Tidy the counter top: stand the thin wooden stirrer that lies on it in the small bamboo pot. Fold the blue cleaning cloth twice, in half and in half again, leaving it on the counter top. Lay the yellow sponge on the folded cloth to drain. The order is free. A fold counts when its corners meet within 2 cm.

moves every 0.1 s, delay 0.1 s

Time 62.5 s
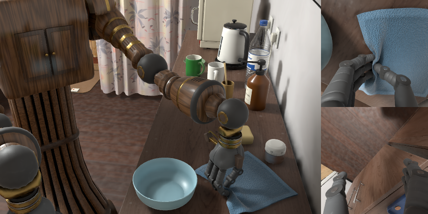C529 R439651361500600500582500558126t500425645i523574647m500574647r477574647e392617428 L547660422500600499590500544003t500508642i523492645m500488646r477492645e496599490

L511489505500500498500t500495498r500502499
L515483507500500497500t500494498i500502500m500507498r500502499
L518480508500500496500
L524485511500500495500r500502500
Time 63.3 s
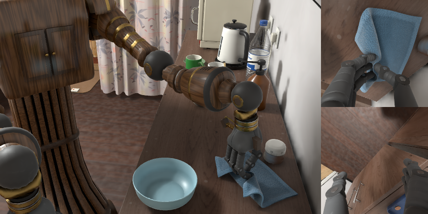C529 R439651361500600500582500558126t500425645i523574647m500574647r477574647e392617428 L564651429511599499590491543002t500508643i523494645m500488647r477495645e502597494

L517502508500500496500r500501500
L509502504t500493497
hold
hold
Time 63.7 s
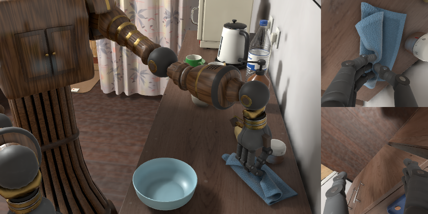C529 R439651361500600500582500558126t500425645i523574647m500574647r477574647e392617428 L572652432516599500589486543002t500508643i523495644m500488647r477495645e504595496

Lm500508497
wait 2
L501500501
L502500502i500501500
Lt500497499i500498501m500505498r500498500
L501499501t500504501i500493502m500500499r500493501
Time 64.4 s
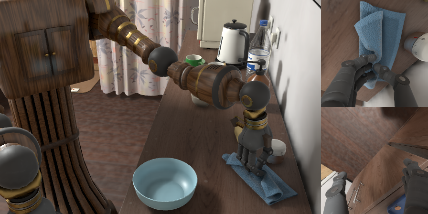C529 R439651361500600500582500558126t500425645i523574647m500574647r477574647e392617428 L572652433516599500589486543002t500508643i523495644m500488647r477495645e505595496

L500497500t500509502i500490502m500497500r500490502
L500495500t500510502m500496500r500491502
L500493500
L501491501t500504501i500497500m500498500
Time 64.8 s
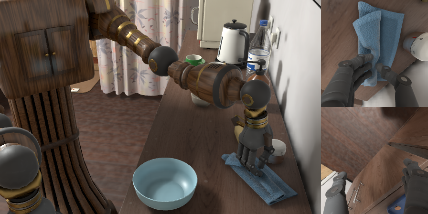C529 R439651361500600500582500558126t500425645i523574647m500574647r477574647e392617428 L572651433516599500589486543010t500514644i523487646m500486647r477487646e505595496

L502487501t500501500
L502485501i500499500
L501487501
L500491501
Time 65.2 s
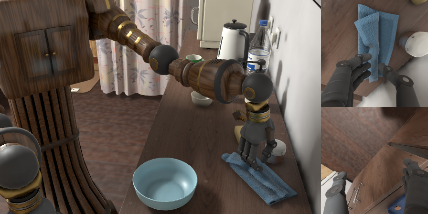C529 R439651361500600500582500558126t500425645i523574647m500574647r477574647e392617428 L573646433516599499589486543015t500517645i523484646m500484647r477485647e505593496

L500495501
L500498500
hold
hold
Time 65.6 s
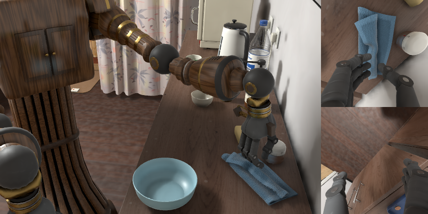C529 R439651361500600500582500558126t500425645i523574647m500574647r477574647e392617428 L573644433516599500589486543015t500517645i523484646m500484647r477485647e506593496

L493505499499500501500t500496500i500504500m500505500r500505500
L487511498497500502500i500505500
L483516498496500503500t500495500m500506500r500506500
L482517498496500504500t500495500i500505500m500506500r500506500
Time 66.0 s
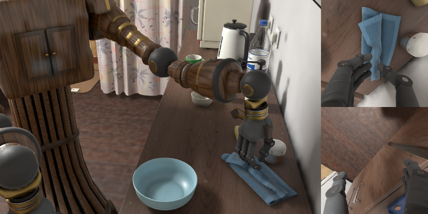C529 R439651361500600500582500558126t500425645i523574647m500574647r477574647e392617428 L571646433514599497589488544010t500515645i523487647m500487647r477488647e504598497

L489517498t500495500i500505500m500506500r500506500
L496516499t500495500i500505500m500506500r500505500
L499514500t500495500i500505500
L500512501t500499499i500501499m500502499r500502499
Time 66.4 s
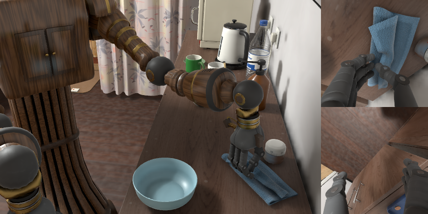C529 R439651361500600500582500558126t500425645i523574647m500574647r477574647e392617428 L566654432511599494590493544000t500510645i523492647m500493647r477494647e502605499

L501509501t500495498i500503499m500505498r500504499
L501505501t500493496i500503498m500506497r500505498
L501502501t500495498i500501499m500504498r500502499
L503500501t500501500i500497501m500499499r500495500
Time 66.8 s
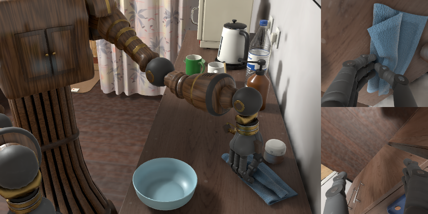C529 R439651361500600500582500558126t500425645i523574647m500574647r477574647e392617428 L566658432511599494590493544000t500508644i523496646m500494647r477498646e502605499

L504500502t500507501i500491502m500493500r500488501
L504499502t500505500i500493501m500496499r500491501
L504499502t500510501i500487501m500489500r500488501
L504500502t500504501i500491501m500494500r500496501
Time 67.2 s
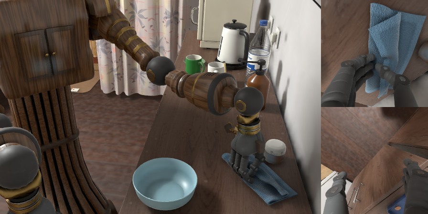C529 R439651361500600500582500558126t500425645i523574647m500574647r477574647e392617428 L567658432511599494590493544004t500511645i523491646m500490647r477491646e503604499

L504500502t500510500i500485500m500490500r500490500
L503500502t500504500i500490500m500497500r500496500
L503500502t500510500i500484500m500491500r500490500
L503500502t500504500i500491500m500497500r500496500
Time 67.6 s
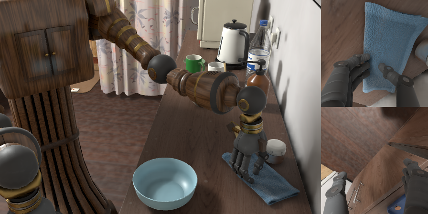C529 R439651361500600500582500558126t500425645i523574647m500574647r477574647e392617428 L569658433511599494590493544020t500519645i523479646m500481646r477482647e504603499

L503500502t500510500i500486500m500490500r500490500
L504500502t500505500i500492500m500494500r500496500
L504499502t500510500i500486500m500487500r500490500
L504499502t500505500i500492501m500492500r500496500
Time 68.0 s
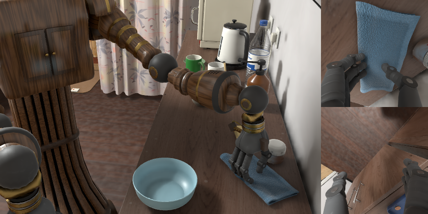C529 R439651361500600500582500558126t500425645i523574647m500574647r477574647e392617428 L571658434511599494590493544036t500527645i523468646m500473647r477474647e505602499

L504500502t500510500i500488500m500487499r500491500
L504500502t500505500i500494501m500492500r500496500
L504500502t500510500i500489500m500488499r500491500
L503500502m500494500
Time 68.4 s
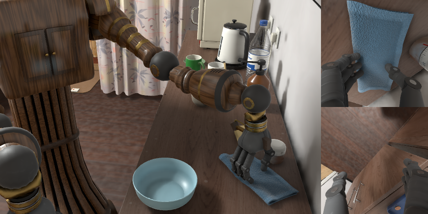C529 R439651361500600500582500558126t500425645i523574647m500574647r477574647e392617428 L572657435511599494590493544056t500535645i523458646m500461646r477467647e506600500

L502500501i500494500m500498500
Li500498500m500502501
Li500500501m500503501
Li500502501m500503501
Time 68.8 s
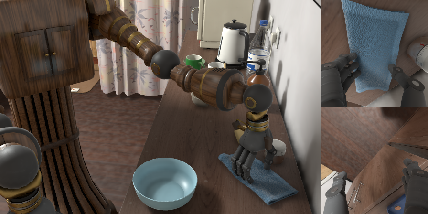C529 R439651361500600500582500558126t500425645i523574647m500574647r477574647e392617428 L573657436511599494590493544067t500541645i523453646m500457646r477461647e506599500

L500498500500499500500i500503501m500503500
L500487501499493500500i500504500m500503500
L500476502498484501500i500504500
L499479504498473502500i500504500m500501500
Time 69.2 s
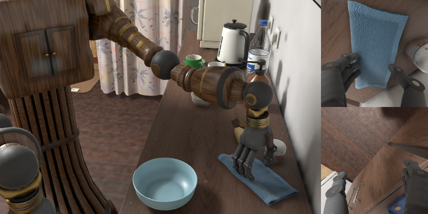C529 R440651361500600500582500558126t500425645i523574647m500574647r477574647e392617428 L573654436511599494586494551064t500542645i523456647m500460647r477460647e506600500

L499488505497465502500t500496500i500504500m500504500r500504500
L499495505497462503500t500488500i500511500m500512500r500512500
L499497505497462503500i500512500m500512500r500512500
L499497505496461503500t500488500i500512500m500512500r500512500
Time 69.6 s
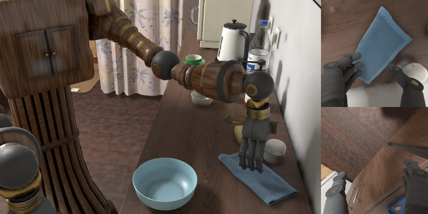C529 R439651361500600500582500558126t500425645i523574647m500574647r477574647e392617428 L573649438510599495548500588052t500536645i523463647m500466647r477467647e507600501

L499497505496461503500t500494500i500512500m500506500r500506500
L499496505497461503500t500494500i500505500m500505500r500505500
L499496505497461503500t500495500i500505500
L499497506497461502500t500495498i500501499m500503499r500503499
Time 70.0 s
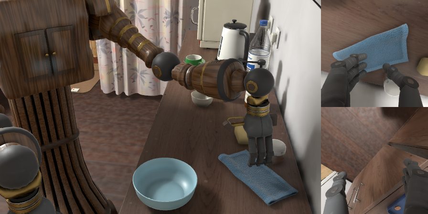C529 R439651361500600500582500558126t500425645i523574647m500574647r477574647e392617428 L572647440509600495490505599035t500528645i523475647m500475647r477475647e507602502

L499497506498461502500t500498500i500502500m500501500r500501500
L499497505498461503500t500499500
L499496505497461503500
L499497505497462502500
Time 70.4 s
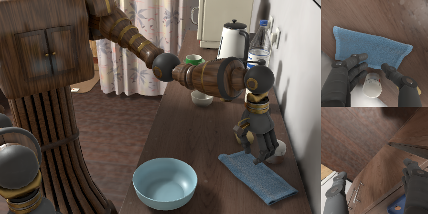C529 R439651361500600500582500558126t500425645i523574647m500574647r477574647e392617428 L572646442507600497435507576030t500525645i523476647m500477647r477477647e508603503

L499497506497462502500
L498497506498461502500
L498497505498461502500
L499497505498461502500
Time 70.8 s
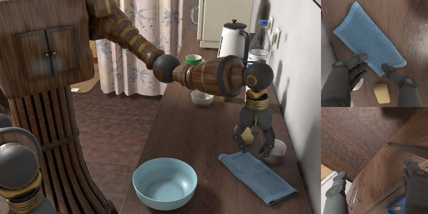C529 R439651361500600500582500558126t500425645i523574647m500574647r477574647e392617428 L571645445506600497404507526030t500525645i523477647m500477647r477477647e508605505

L499497506498461502500
L499498506498461502500
L498498506498461502500
L498498506498461502500
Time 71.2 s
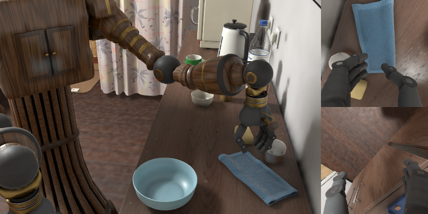C529 R439651361500600500582500558126t500425645i523574647m500574647r477574647e392617428 L571644447505600497406504467030t500525645i523477647m500477647r477477647e508606506

L498498505498461502500
L498499506498461502500
L498501506498461502500
L498502506498461502500
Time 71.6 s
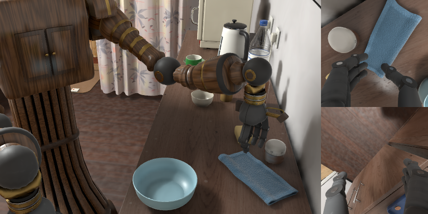C529 R439651361500600500582500558126t500425645i523574647m500574647r477574647e392617428 L570644449504600497441500419030t500525645i523477647m500477647r477477647e509609508

L498503507499461502500
L497504508500461502500
L496505508500462502500
L496505508500465502500
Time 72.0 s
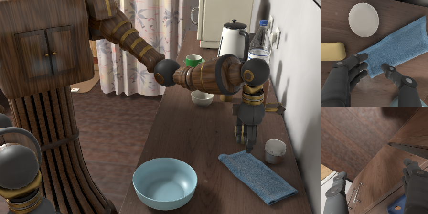C529 R439651361500600500582500558126t500425645i523574647m500574647r477574647e392617428 L569646453503600498497498400030t500525645i523477647m500477647r477477647e508611511

L496505507500469502500
L496503506501476502500
L496502505501483501500
L498501502501490500500
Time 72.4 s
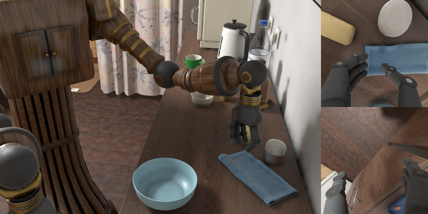C529 R439651361500600500582500558126t500425645i523574647m500574647r477574647e392617428 L567647455501600500539499408030t500525645i523477647m500477647r477477647e508614513

L499500501500497500500
L500499500
hold
L499500500
L494506499498501500500
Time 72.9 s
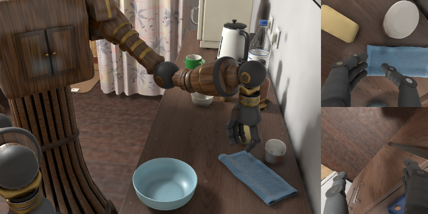C529 R439651361500600500582500558126t500425645i523574647m500574647r477574647e392617428 L567648456501600500544499410030t500525645i523477647m500477647r477477647e508615513

L490512497496501499500
L492516498
L496518499
L499518500499500500500
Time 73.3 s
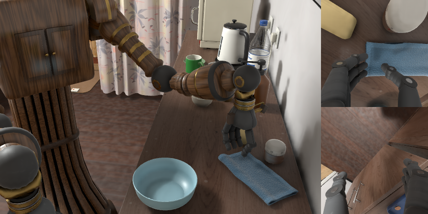C529 R439651361500600500582500558126t500425645i523574647m500574647r477574647e392617428 L564653455502600496543496410030t500525645i523477647m500477647r477477647e506620516

L499516500
L500509501
hold
L500503500
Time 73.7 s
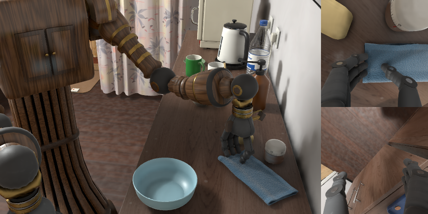C529 R439651361500600500582500558126t500425645i523574647m500574647r477574647e392617428 L564658455502600495543495410030t500525645i523477647m500477647r477477647e505622517

L500503500
Lt500499500
L500502499t500495498i500502499m500503499r500502499
L501502498t500490497i500505499m500505499r500505499
L501502498t500488496i500506498m500506498r500506498
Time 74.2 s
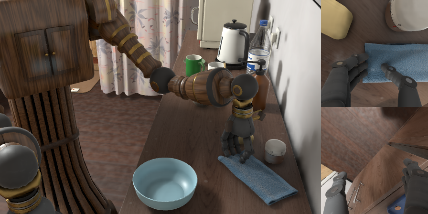C529 R439651361500600500582500558126t500425645i523574647m500574647r477574647e392617428 L564658455502600496543495410027t500523644i523478646m500478646r477478646e505621517

L501501498i500505499m500505499r500505499
L501501498t500493498i500504499m500504499r500504499
L501500498i500503500m500503500r500503500
L501501498t500496500i500503500m500503500r500503500
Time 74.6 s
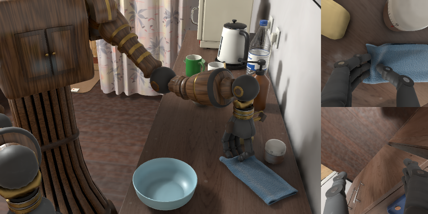C529 R439651361500600500582500558126t500425645i523574647m500574647r477574647e392617428 L564659454502600495543495410011t500513641i523484645m500484645r477484645e505621516

L502501497i500503500m500503500r500503500
Lt500497500i500503500m500504500r500503500
L501501498t500496499i500503500r500503500
L501502498i500503500m500505499r500503500
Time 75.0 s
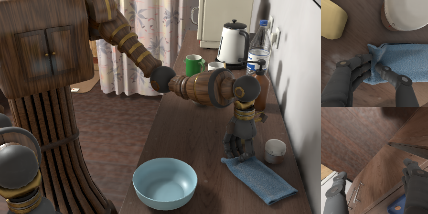C529 R439651361500600500582500558126t500425645i523574647m500574647r477574647e392617428 L565659453502600495543495410009t500511642i523487645m500485646r477486645e505620515

L502501498t500496499r500503500
Lt500496499i500503500m500506499
Lr500502500
Lt500495499r500502500
L500502500i500502499m500507498r500503499
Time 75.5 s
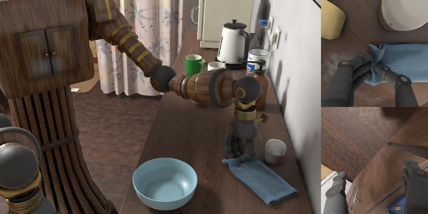C529 R439651361500600500582500558126t500425645i523574647m500574647r477574647e392617428 L565659452502600495543495410007t500510642i523489645m500485646r477489645e505619514

L501499499i500502499
L503494495498500499500t500495498i500503499m500508498
L505488490497500498500r500502500
L507482486495500497500t500495498i500502500
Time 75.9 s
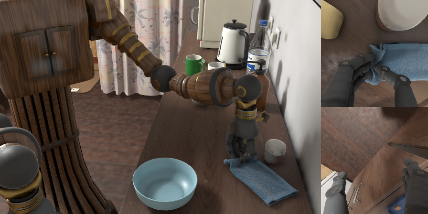C529 R439651361500600500582500558126t500425645i523574647m500574647r477574647e392617428 L566657450503600494543493410003t500507642i523491644m500487646r477491644e505618514

L509480482494499497500i500502500m500506498r500502500
L512484477492499496500t500496499
L515489472490499495500r500502500
L515496471490499495500t500495498
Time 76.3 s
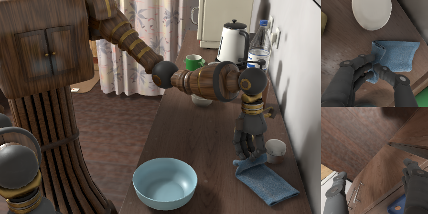C529 R439651361500600500582500558126t500425645i523574647m500574647r477574647e392617428 L571650441508598483543481412002t500507642i523492645m500488646r477492645e507613510

L514499472490500495500t500495498i500501500m500507498
L511501477492500496500i500502500
L508502483494499497500r500501500
L504502491
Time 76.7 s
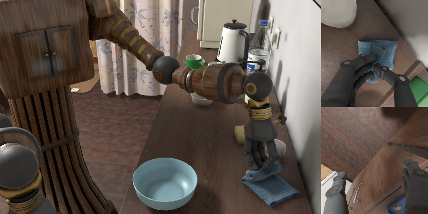C529 R439651361500600500582500558126t500425645i523574647m500574647r477574647e392617428 L577650429514595471542468415002t500507642i523493645m500488646r477493645e507607506

Lt500494498
L500500500m500507498r500501500
hold
Li500502500m500508498r500502500
L503500496t500494497r500502499
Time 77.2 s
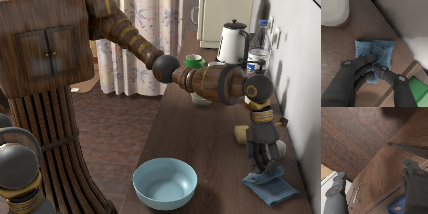C529 R439651361500600500582500558126t500425645i523574647m500574647r477574647e392617428 L578650428515594470542466416001t500507643i523494645m500488647r477494645e507605505

L505500492
L502499494t500498499i500498500m500505498r500498500
L500499498t500506501i500493501m500499499r500492502
L500499500t500511502i500489501m500496499r500489502
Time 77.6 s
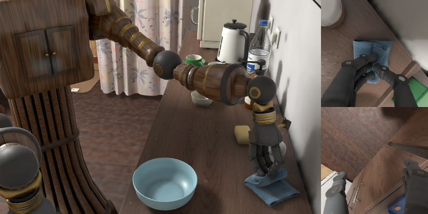C529 R439651361500600500582500558126t500425645i523574647m500574647r477574647e392617428 L579650426515594470542466416001t500507643i523494645m500488647r477495644e508601502

Lt500512502m500495500r500490502
Li500494501
Lt500504501
Lr500499500
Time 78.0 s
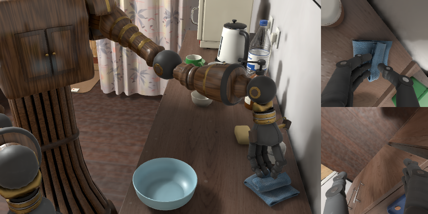C529 R439651361500600500582500558126t500425645i523574647m500574647r477574647e392617428 L579650425515594470542466416016t500517645i523484646m500484646r477484647e508600502

hold
L500498500
L500496500
L500493500
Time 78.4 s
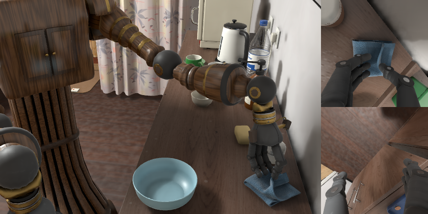C529 R439651361500600500582500558126t500425645i523574647m500574647r477574647e392617428 L579650425515594470542466416018t500519645i523483647m500483647r477483647e508600502

L500490499
L500487499
L500486499
L501487499
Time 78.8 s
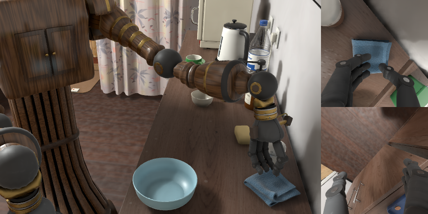C529 R439651361500600500582500558126t500425645i523574647m500574647r477574647e392617428 L579646425515594470542466416018t500519645i523483647m500483647r477483647e508599502

L501490499
L500495500
hold
hold
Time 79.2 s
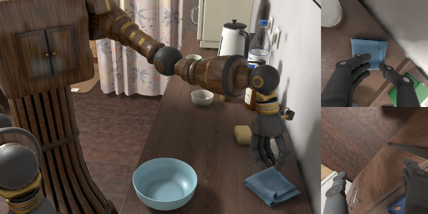C529 R439651361500600500582500558126t500425645i523574647m500574647r477574647e392617428 L579642425515594470542466416018t500519645i523483647m500483647r477483647e509597501

L501493511500511498500t500504500i500496500m500496500r500496500
L503486522501523496500t500512500i500487500m500488500r500487500
L504487532502531494500t500520500i500480500m500480500r500480500
L503490537502535493500t500521500i500479500m500479500r500479500
